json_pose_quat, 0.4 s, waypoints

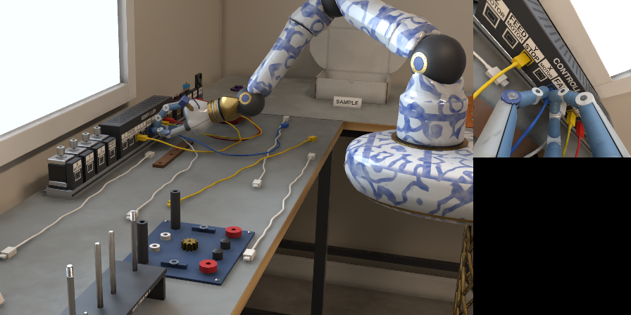R 725 -102 56, 94 6 -33, 18 -92 35, 4, tips 0 -14 145, 2 1 140, -9 10 145. Base. Camera 70 1492 527, 26 -92 -31, -96 -27 2
{"arm": {"position": [0.725, -0.102, 0.056], "rotation": [0.093, 0.794, 0.180, 0.573], "gripper": 0.004, "thumb": [0.000, -0.014, 0.145], "index": [0.002, 0.001, 0.140], "middle": [-0.009, 0.010, 0.145]}, "base": [0.000, 0.000, 0.000]}

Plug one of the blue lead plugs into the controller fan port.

{"arm": {"position": [0.731, -0.102, 0.052], "rotation": [0.097, 0.793, 0.180, 0.574], "gripper": 0.001, "thumb": [0.000, -0.001, 0.138], "index": [-0.004, -0.003, 0.136], "middle": [0.005, -0.003, 0.134]}}
